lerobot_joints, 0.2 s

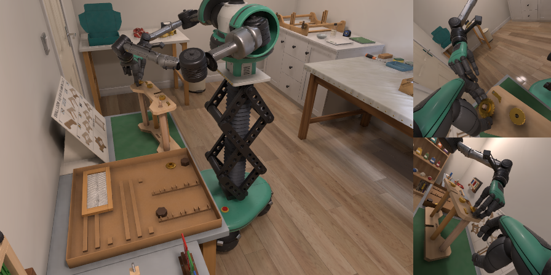R joints 41 74 -56 111 126 -32 -61, 447 -166 229, 19 40 -90, 43 79 45, 34, tips 15 22 124, 24 71 125, 7 71 126, -10 41 66, -22 39 60. L joints 74 19 -72 75 101 -76 -48, 468 -41 249, -9 3 -100, 17 99 2, 35, tips 15 -20 124, 24 -71 126, 6 -68 125, -10 -43 56, -22 -42 51. Torso joints 365. Base. Camera 565 1252 750, -27 -80 -54, -95 32 0
{"right_j1.pos": 41.1, "right_j2.pos": 73.6, "right_j3.pos": -56.0, "right_j4.pos": 111.0, "right_j5.pos": 125.9, "right_j6.pos": -31.7, "right_j7.pos": -60.6, "right_grip.pos": 35, "right_thumb_x.pos": 15.2, "right_thumb_y.pos": 22.0, "right_thumb_z.pos": 124.4, "right_index_x.pos": 23.7, "right_index_y.pos": 71.2, "right_index_z.pos": 125.1, "right_middle_x.pos": 6.6, "right_middle_y.pos": 70.9, "right_middle_z.pos": 125.5, "right_ring_x.pos": -9.9, "right_ring_y.pos": 40.5, "right_ring_z.pos": 65.6, "right_little_x.pos": -21.7, "right_little_y.pos": 38.7, "right_little_z.pos": 59.7, "left_j1.pos": 74.3, "left_j2.pos": 19.5, "left_j3.pos": -71.9, "left_j4.pos": 74.9, "left_j5.pos": 101.0, "left_j6.pos": -76.3, "left_j7.pos": -48.0, "left_grip.pos": 36, "left_thumb_x.pos": 15.1, "left_thumb_y.pos": -20.0, "left_thumb_z.pos": 124.4, "left_index_x.pos": 24.4, "left_index_y.pos": -70.7, "left_index_z.pos": 125.7, "left_middle_x.pos": 6.3, "left_middle_y.pos": -68.4, "left_middle_z.pos": 125.2, "left_ring_x.pos": -10.4, "left_ring_y.pos": -43.2, "left_ring_z.pos": 55.7, "left_little_x.pos": -21.8, "left_little_y.pos": -41.6, "left_little_z.pos": 50.8, "t1.pos": 365.1, "forward.pos": 0.0, "left.pos": 0.0, "turn_left.pos": 0.0}

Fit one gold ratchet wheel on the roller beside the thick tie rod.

{"right_j1.pos": 41.1, "right_j2.pos": 73.6, "right_j3.pos": -56.0, "right_j4.pos": 111.0, "right_j5.pos": 126.0, "right_j6.pos": -31.7, "right_j7.pos": -60.6, "right_grip.pos": 36, "right_thumb_x.pos": 15.2, "right_thumb_y.pos": 22.3, "right_thumb_z.pos": 124.4, "right_index_x.pos": 23.7, "right_index_y.pos": 71.5, "right_index_z.pos": 125.1, "right_middle_x.pos": 6.4, "right_middle_y.pos": 71.0, "right_middle_z.pos": 125.0, "right_ring_x.pos": -9.9, "right_ring_y.pos": 40.6, "right_ring_z.pos": 65.6, "right_little_x.pos": -21.5, "right_little_y.pos": 38.8, "right_little_z.pos": 59.7, "left_j1.pos": 73.8, "left_j2.pos": 19.3, "left_j3.pos": -72.1, "left_j4.pos": 74.6, "left_j5.pos": 100.7, "left_j6.pos": -75.9, "left_j7.pos": -48.5, "left_grip.pos": 21, "left_thumb_x.pos": 17.1, "left_thumb_y.pos": -35.1, "left_thumb_z.pos": 121.3, "left_index_x.pos": 22.9, "left_index_y.pos": -60.8, "left_index_z.pos": 123.6, "left_middle_x.pos": 6.1, "left_middle_y.pos": -63.2, "left_middle_z.pos": 123.0, "left_ring_x.pos": -10.7, "left_ring_y.pos": -43.5, "left_ring_z.pos": 55.4, "left_little_x.pos": -21.0, "left_little_y.pos": -40.7, "left_little_z.pos": 51.5, "t1.pos": 365.1, "forward.pos": 0.0, "left.pos": 0.0, "turn_left.pos": 0.0}
